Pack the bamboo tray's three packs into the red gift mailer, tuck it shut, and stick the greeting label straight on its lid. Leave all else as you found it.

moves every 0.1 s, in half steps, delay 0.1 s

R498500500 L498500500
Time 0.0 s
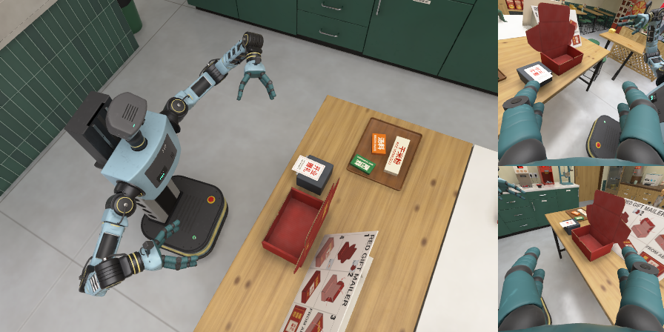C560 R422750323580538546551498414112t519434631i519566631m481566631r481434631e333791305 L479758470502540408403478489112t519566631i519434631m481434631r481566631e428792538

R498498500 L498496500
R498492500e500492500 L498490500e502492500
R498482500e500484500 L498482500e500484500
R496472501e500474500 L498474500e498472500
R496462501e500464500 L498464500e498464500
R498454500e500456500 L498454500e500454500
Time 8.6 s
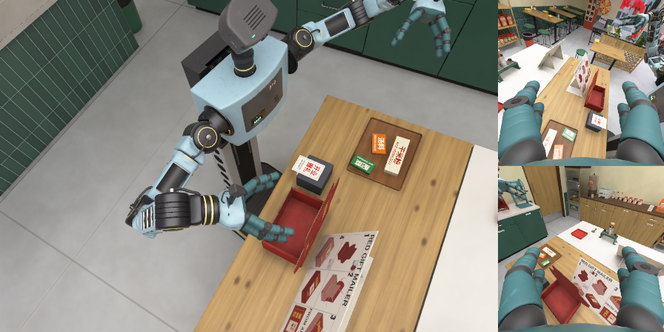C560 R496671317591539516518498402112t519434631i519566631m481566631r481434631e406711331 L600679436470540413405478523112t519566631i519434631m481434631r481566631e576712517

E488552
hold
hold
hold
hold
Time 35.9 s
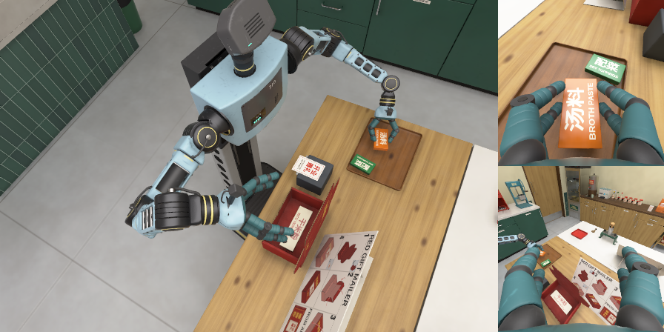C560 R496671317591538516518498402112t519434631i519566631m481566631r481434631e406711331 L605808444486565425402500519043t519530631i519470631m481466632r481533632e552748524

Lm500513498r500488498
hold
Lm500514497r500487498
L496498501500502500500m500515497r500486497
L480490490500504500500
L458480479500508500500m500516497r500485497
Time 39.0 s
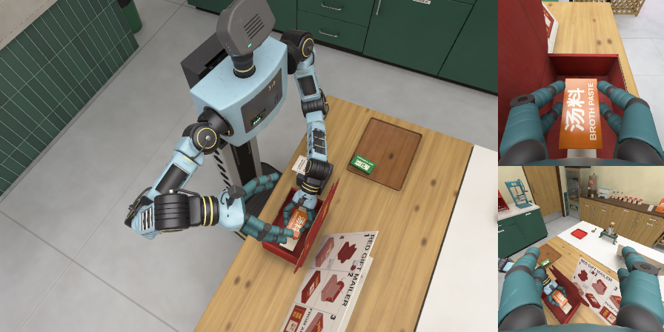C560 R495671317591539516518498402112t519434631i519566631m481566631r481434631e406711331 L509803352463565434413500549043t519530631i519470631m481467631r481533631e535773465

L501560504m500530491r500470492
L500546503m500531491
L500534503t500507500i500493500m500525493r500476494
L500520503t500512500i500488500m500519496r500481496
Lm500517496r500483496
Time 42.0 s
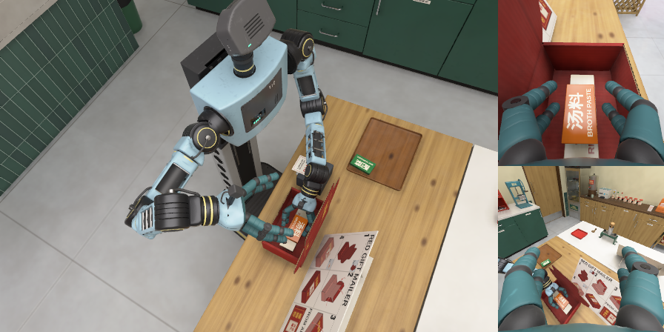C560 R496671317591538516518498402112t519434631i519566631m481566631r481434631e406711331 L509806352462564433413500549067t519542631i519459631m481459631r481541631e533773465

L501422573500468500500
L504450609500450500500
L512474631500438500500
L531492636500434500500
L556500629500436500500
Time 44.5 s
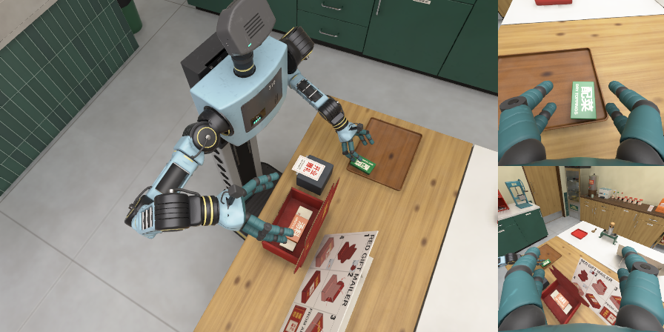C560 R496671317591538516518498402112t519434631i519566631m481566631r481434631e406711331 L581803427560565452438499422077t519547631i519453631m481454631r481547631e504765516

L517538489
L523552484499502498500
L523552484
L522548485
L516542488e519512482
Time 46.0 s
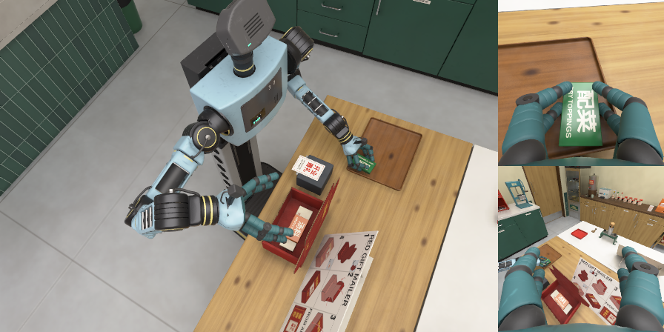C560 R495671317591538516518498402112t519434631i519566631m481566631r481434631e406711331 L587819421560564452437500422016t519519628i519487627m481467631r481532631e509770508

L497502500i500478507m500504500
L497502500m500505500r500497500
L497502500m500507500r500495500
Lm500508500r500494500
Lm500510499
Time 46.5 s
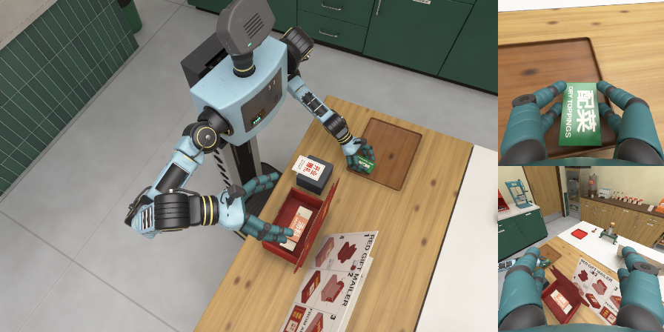C560 R495671317591538516518498402112t519434631i519566631m481566631r481434631e406711331 L586819421560564452437500422042t519530631i519471631m481465631r481533631e509770508

L500500503m500511499r500494499
L501486502m500512499r500493499
L501470502500500500500m500513499
L501452502m500513498r500491499
L498444504r500490499
L500448503m500513498r500489499
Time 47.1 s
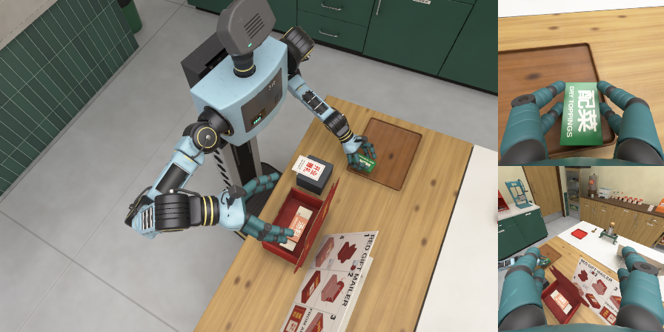C560 R496671317591538516518498402112t519434631i519566631m481566631r481434631e406711331 L587814421560564452437500422043t519530631i519471631m481467632r481534632e509770508

L500458503r500488498e510496510
L501474502m500514497r500487498e509498508
Lr500486498
Lm500514497r500485497
Lm500515497r500484497
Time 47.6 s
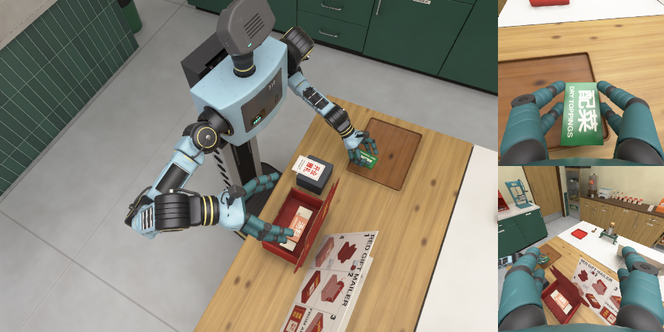C560 R496671317591538516518498402112t519434631i519566631m481566631r481434631e406711331 L587807421560564452437500422043t519530631i519471631m481468632r481534632e510769510

hold
L497498502500502500500r500483497
L487494500500512500500m500516496r500482496
L474488500500524500500
L458478498500542500500m500517496r500481496
L446470496500554500500m500518496r500481496
L435466495500564500500r500480496
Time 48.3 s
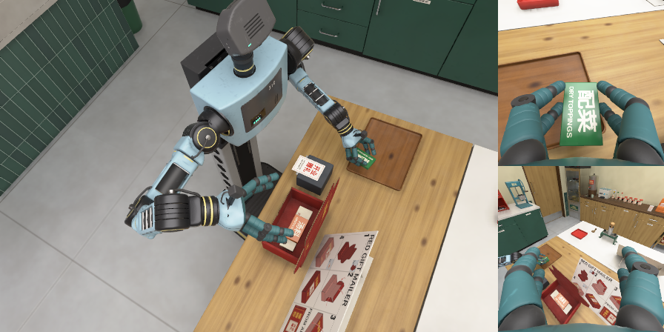C560 R496671317591538516518498402112t519434631i519566631m481566631r481434631e406711331 L583805420554564445428500430043t519530631i519470631m481467631r481534631e514766516

L431464493498570501500m500519496e626410579
L427462491498574501500r500479495e644396563
L424462488498574501500m500520495r500478495e651388539
L418462480500574500500m500521495
L414464471501572502500r500477495
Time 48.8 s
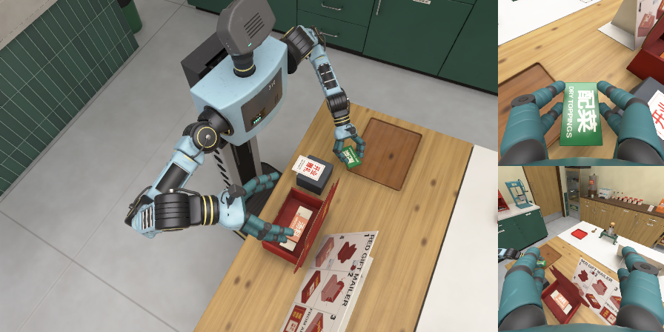C560 R496671317591538516518498402112t519434631i519566631m481566631r481434631e406711331 L567797417520564426403501475043t519530631i519470631m481467631r481533631e539748531

L402468453501566502500m500522495r500477494
L392472435501558502500r500476494
L384478418498548501500m500523494
L381482408498540501500r500475494
L382484402498534501500m500524494
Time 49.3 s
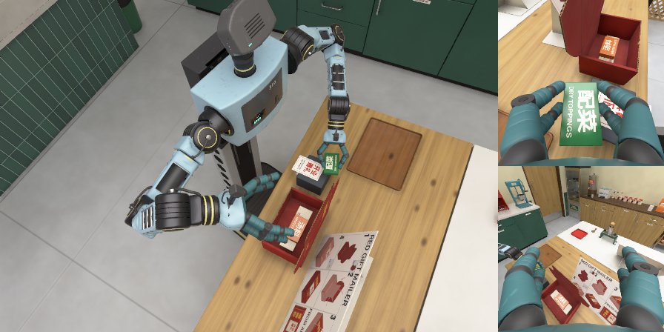C560 R496671317591539516518498402112t519434631i519566631m481566631r481434631e406711331 L545791405485565425402501520043t519530631i519470631m481467631r481533631e555747523

L386486397500532500500r500474493
L398492390500528500500m500525494
L409498381500524500500m500525493r500473493
L424508371498518501500m500526493
L438516366498514501500r500472492
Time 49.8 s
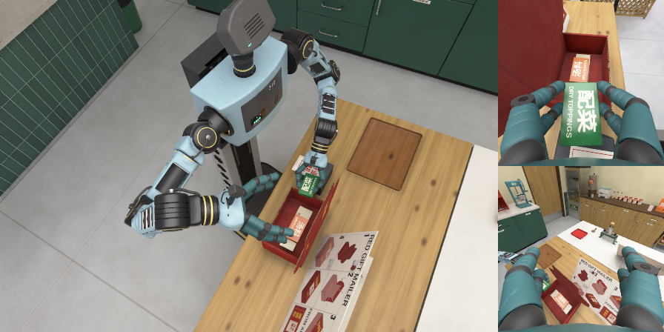C560 R496671317591539516518498402112t519434631i519566631m481566631r481434631e406711331 L521790382468565431409500542043t519530631i519470631m481467631r481533631e549767495

L452522368498510501500m500527493
L460530381499508498500
L473548417499504498500m500528492r500471492
L484566454
L495568484m500529492r500470491
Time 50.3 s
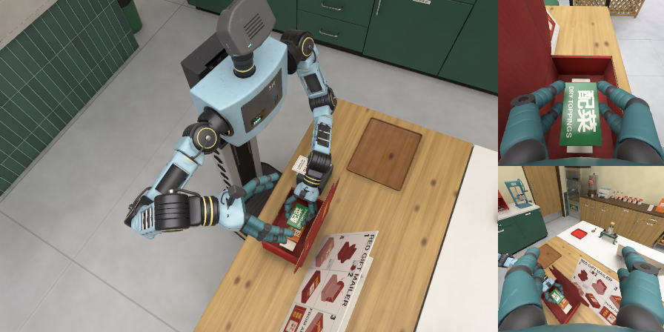C560 R495671317591539516518498402112t519434631i519566631m481566631r481434631e406711331 L510796355462565434413500549043t519530631i519470631m481467631r481533631e543771467

L498560497
L500548503m500530491
L501536502t500507500i500493500m500524493r500475493
L501520502t500512500i500488500m500518495r500481495
Lm500517496r500483496
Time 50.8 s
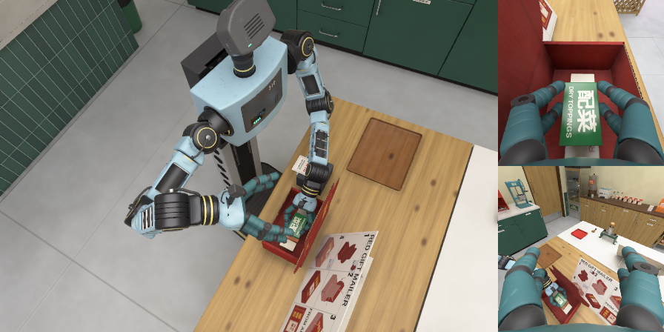C560 R496671317591538516518498402112t519434631i519566631m481566631r481434631e406711331 L510809352463564433413500549046t519531631i519469631m481467631r481533631e540772465

L500502503m500515497r500484496
Lm500514497r500486497
Lm500513497r500487497
Lm500511498r500489498
Lm500510498r500491498
Lm500509499r500492499
L500498503m500507499r500494499
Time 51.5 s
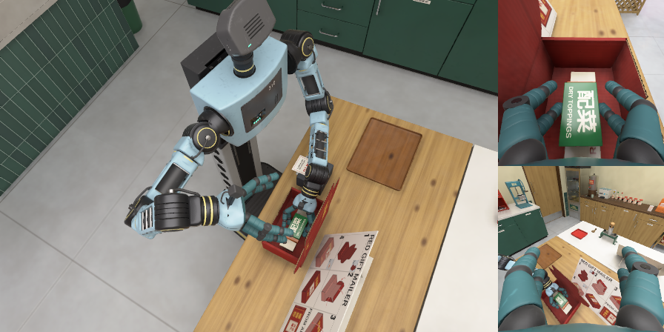C560 R496671317591538516518498402112t519434631i519566631m481566631r481434631e406711331 L510810352463564433413500549067t519542631i519459631m481466631r481534631e539772465

Lm500506499r500495499
Lm500504499r500497499
Lm500503500r500498500
Lm500501500r500499500
Lm500500501r500499500
Lm500499500r500501500
Lm500498500r500502500
Lm500497500r500503500
Lm500496500r500505500
Lm500495500r500505500
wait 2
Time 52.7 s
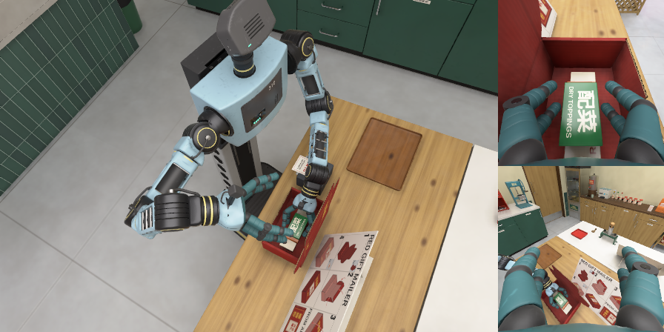C560 R496671317591538516518498402112t519434631i519566631m481566631r481434631e406711331 L510810352463564433413500549067t519542631i519459631m481460631r481540631e539772465

hold
L500478503
L500458503e515494496
L500434503e518492494
L500426503500502500500
L500430503
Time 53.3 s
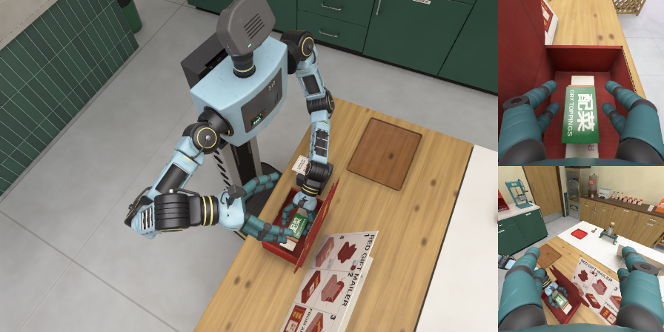C560 R495671317591538516518498402112t519434631i519566631m481566631r481434631e406711331 L510804352463564433413501549067t519542631i519459631m481459631r481541631e541771465

L500444503
L498466501
hold
hold
hold
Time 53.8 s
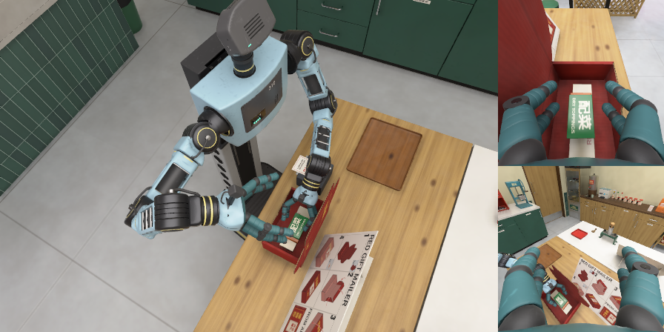C560 R496671317591538516518498402112t519434631i519566631m481566631r481434631e406711331 L510794352462564433413500550067t519542631i519459631m481459631r481541631e543770464

L490484513
L477468523
L464450536
L457442539
L460446537
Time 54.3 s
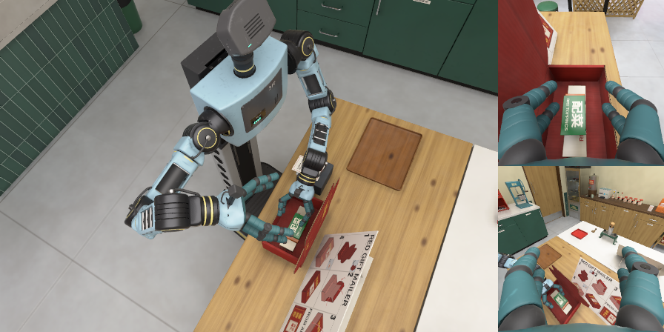C560 R496671317591538516518498402112t519434631i519566631m481566631r481434631e406711331 L506788356462564433413501550067t519542631i519459631m481459631r481541631e542771465

L468458530
L482476519
L492488509
hold
hold
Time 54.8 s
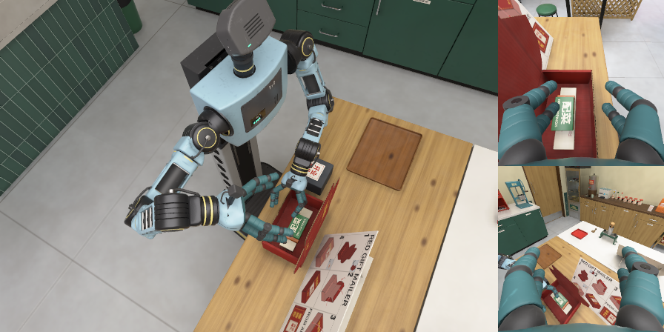C560 R496671317591538516518498402112t519434631i519566631m481566631r481434631e406711331 L500781361462564433413501550067t519542631i519459631m481459631r481541631e541772467

hold
B499498502
B498492507
B495482514
L497500500 B492472522
B490463530
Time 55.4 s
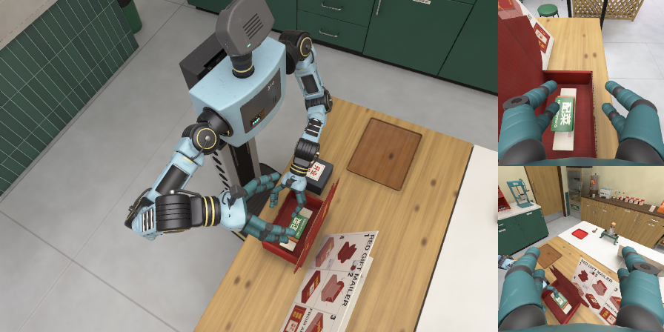C560 R496671317590539518520498402112t519434631i519566631m481566631r481434631e405711328 L500781360463564433412500548067t519542631i519459631m481459631r481541631e537771466

B489456536
B487450541
B486445545
B485442547
B485440548
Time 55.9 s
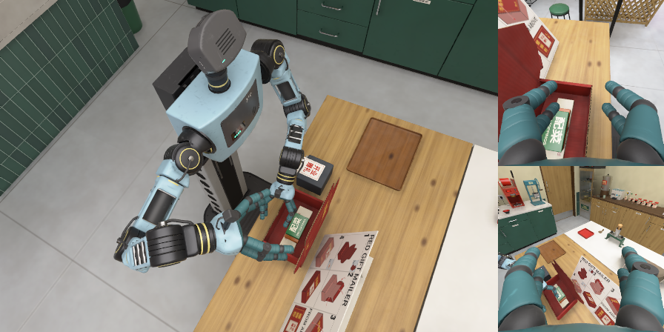C560 R493671306587539530533498406112t519434631i519566631m481566631r481434631e402711306 L491781350473564428407500536067t519542631i519459631m481459631r481541631e514771461

B485440548
B486442547
B487446544
B488451540
B489458535
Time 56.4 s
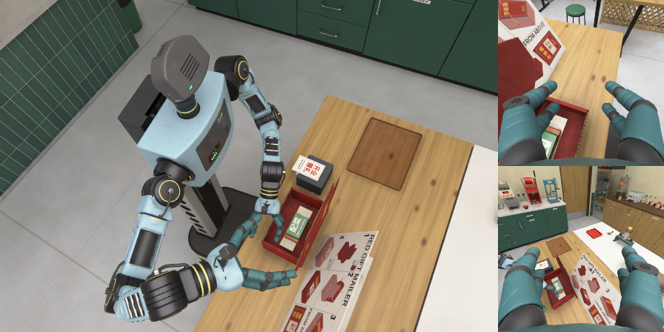C560 R491671293581538544549498413112t519434631i519566631m481566631r481434631e402711278 L482781336486564425402500519067t519542631i519459631m481459631r481541631e486771450

B491466528
B493474521
B495483513
B498493506
hold
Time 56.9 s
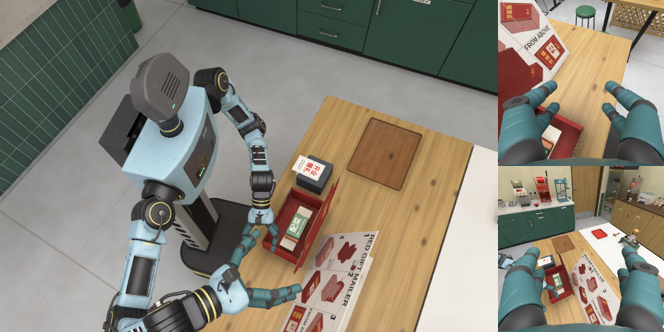C560 R491671286576538552557498418112t519434631i519566631m481566631r481434631e404711263 L478781328493564424400500510067t519542631i519459631m481459631r481541631e472771442

hold
hold
hold
hold
hold
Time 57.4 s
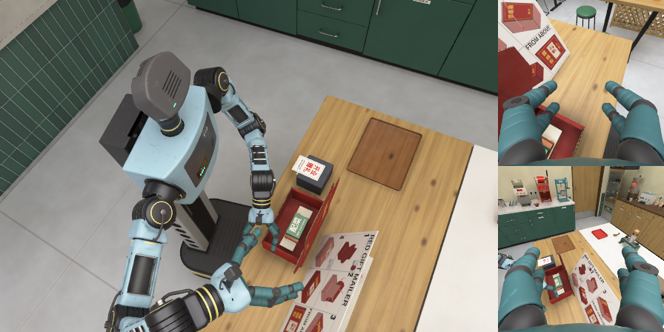C560 R492671287576538552557498418112t519434631i519566631m481566631r481434631e405711263 L479781329493564424400500509067t519542631i519459631m481459631r481541631e472771442

hold
hold
Rt500512500i500488500m500488500r500512500 L512500522502490500500t500488500i500512500m500512500r500488500
L527502541506478500500
Rt500511500i500489500m500489500r500511500 L548504569513460501500t500488500i500512500m500512500r500488500
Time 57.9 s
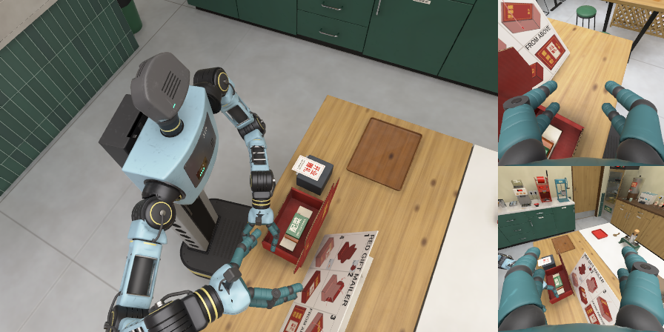C560 R492671287576538552557498418111t519437632i519564632m481564632r481436632e405711263 L479781329494565424400500508063t519540631i519460631m481460631r481539631e471772442

Rt500510499i500490499m500490499r500510499 L563508589517448502500t500489500i500512500m500512500r500488500
Rt500511500i500490500m500490500r500510500 L573512605519438503500t500493498i500510498m500510498r500490498
Rt500511500i500489500m500489500r500511500 L579516612520434505500t500496500i500504500m500504500r500497500
Rt500512500i500489500m500489500r500511500 L582520614520432507500t500495499i500508498m500507498r500493499e478502543
Rt500511500i500489500m500489500r500511500 L582526614521432509500t500486496i500521493m500520493r500480494e482500535
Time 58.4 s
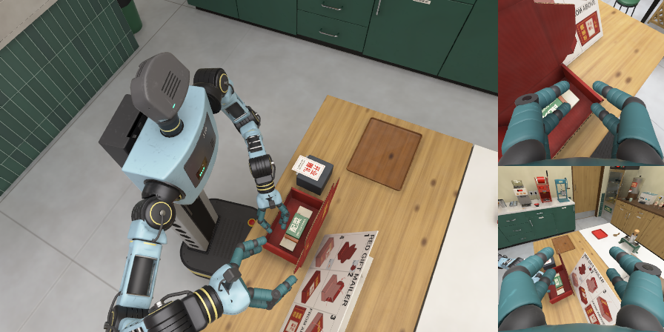C560 R492671287576538552557498418074t519456631i519546631m481546631r481454631e405711263 L493783348519573434404499471031t519524630i519477631m481477630r481523630e466773453

Rt500512500i500489500m500489500r500511500 L581532612521430511500t500496499i500507499m500506499r500494499e482500529
Rt500505500i500489500m500489500r500511500 L581536610519432512500t500503502i500495502m500496502r500504502e482500521
Rt500505500i500495500m500495500r500505500 L575538605517434512500t500508503e485500514
Rt500503500i500495500m500495500r500505500 L567538595515440513500e489502507
Rt500505499i500494499m500494499r500506499 L552532576513452509500e494502501
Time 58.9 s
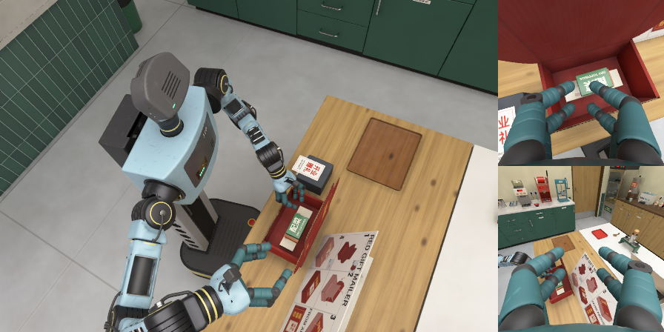C560 R492671287576538552557498418047t519469631i519532632m481532632r481468632e405711263 L511791372539583460430498428023t519520631i519481630m481481630r481519630e462773460

Rt500512497i500482496m500482496r500518496 L538524554508464508500e498502499
Rt500505499i500493498m500493498r500507498 L522514532r500501500
Rt500497501i500502501m500502501r500498501 L510506516502490501500
Ri500508502m500508502r500492502
hold
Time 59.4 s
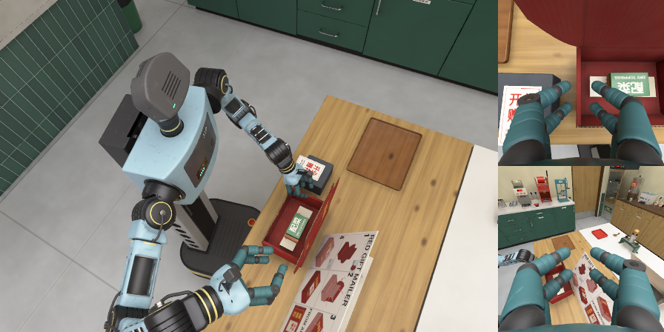C560 R492671287576538552557498418029t519477630i519522630m481522630r481478630e404711263 L519796384542587475450499413028t519522631i519478631m481479631r481522631e461773460

hold
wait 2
R497498505
R496498507
hold
R497498505
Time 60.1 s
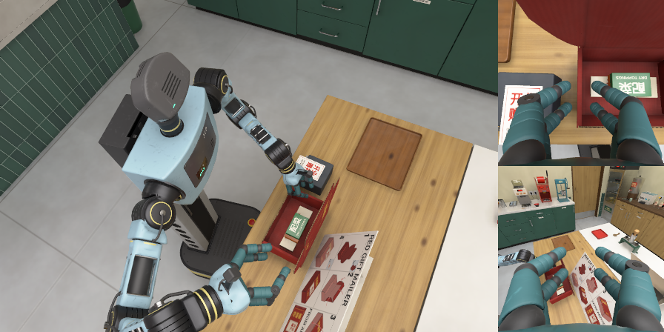C560 R492671287576538552557498418040t519472631i519528631m481528631r481472631e404711263 L520796384542587476451500413028t519522631i519478631m481479631r481522631e461773460

hold
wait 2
R497498505
R499492513508498498500
R499482529520494499500e502504500
R498468550539488499500e500508500
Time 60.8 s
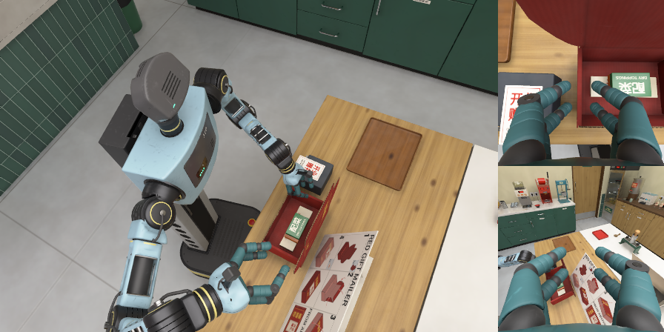C560 R492670288576537553558500418040t519472631i519528631m481528631r481472631e405711263 L519796384542587476451500413028t519522631i519478631m481479631r481522631e461773460

R494452567557482498500e504512501
R489432579579476501500e506520501
R480412579601470508500e504524501
R472396569622464517500e509528502
R466384546640456531500e505532503
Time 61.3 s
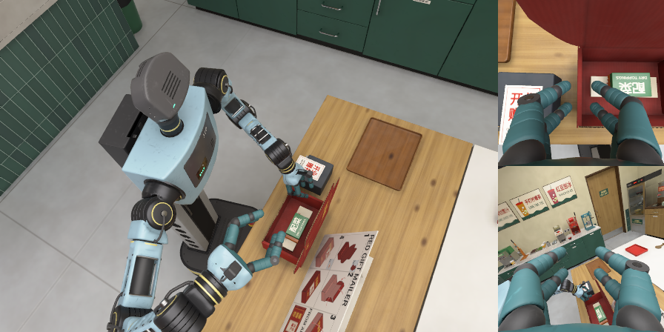C560 R489656303565503576568541439040t519472631i519528631m481528631r481472631e405713263 L519796384542587476451500413028t519522631i519478631m481479631r481522631e461773460

R467378510655448544500e507540504 L498498500
R480386468667438560500e508544506
R501408428677430574500e504546507
R530448396684422586500e500550510
R561500380687414598500e495550512
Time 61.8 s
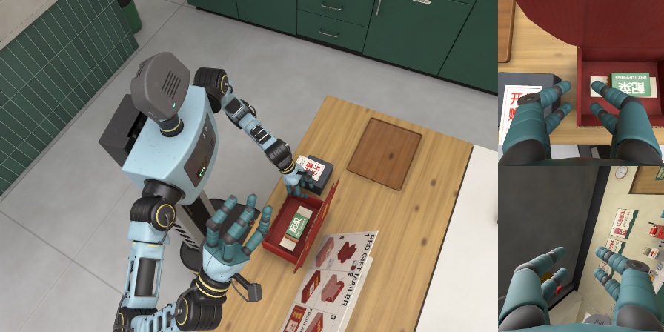C560 R485631299549436560540577550040t519472631i519528631m481528631r481472631e406720264 L519796384542587476450500413028t519522631i519478631m481479631r481522631e461773460

R589560383689410606500
R605622408686410611500e487546515
R610680444684414617500e483546516
R601736483683418624500e476544518
R579788518684426634500e468542522
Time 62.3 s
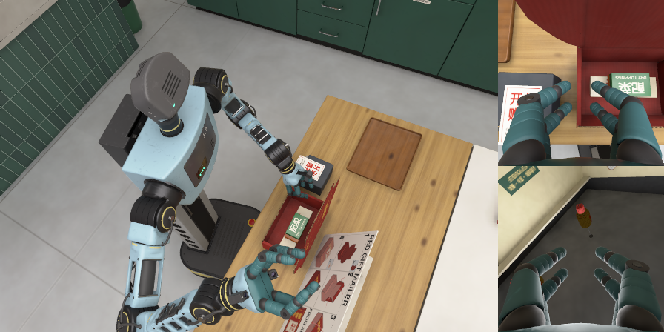C560 R507652277585448508464453581040t519472631i519528631m481528631r481472631e403730266 L519796384542587476450500413028t519522631i519478631m481479631r481522631e461773460

R541820548683438642500e456536523
R490822575676452646500e450528525
R441792593661464644500e450520525
R406736602638474635500e450512523
R391676599614478620500e457502517
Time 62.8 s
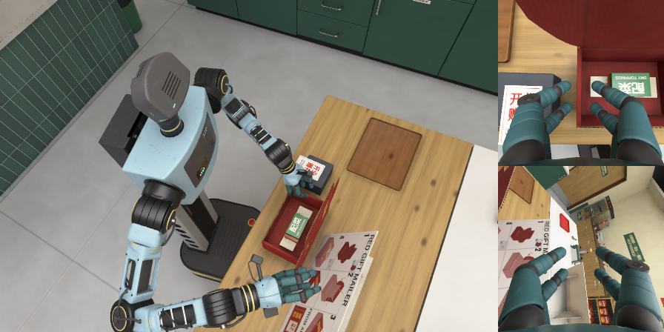C560 R509721290589530534542418462040t519472631i519528631m481528631r481472631e394740273 L519796384542587476450500413028t519522631i519478631m481479631r481522631e461773460

R394622586589482600500e464496513
R410578568565486579500
R435544547542488553500
R463522526522492530500
R486508510507496513500
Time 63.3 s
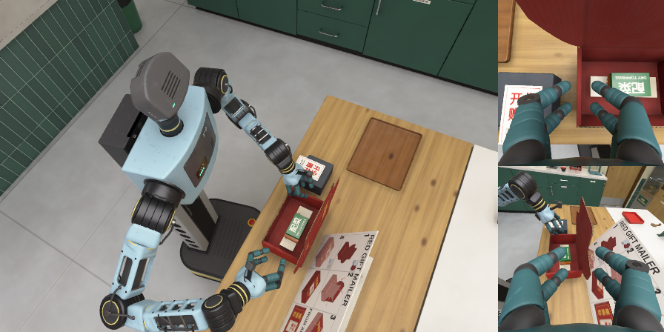C560 R488744306557549566579490440040t519472631i519528631m481528631r481472631e385741277 L519796384542587476450500413028t519522631i519478631m481479631r481522631e461773460

R497502503
hold
hold
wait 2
R500498500
hold
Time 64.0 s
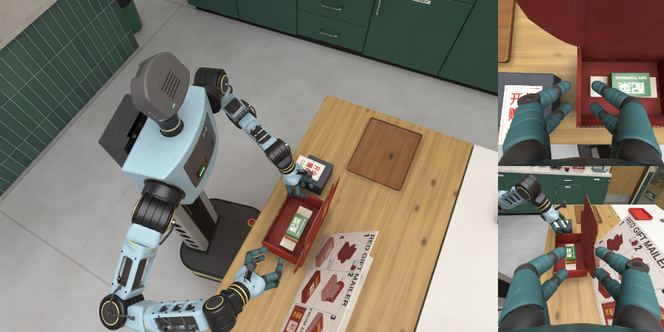C560 R488744306555550568580493440040t519472631i519528631m481528631r481472631e385741277 L519796384542587476450500413028t519522631i519478631m481479631r481522631e461773460

hold
hold
R510518491
R521540476
R539568457
R550590444500500500500
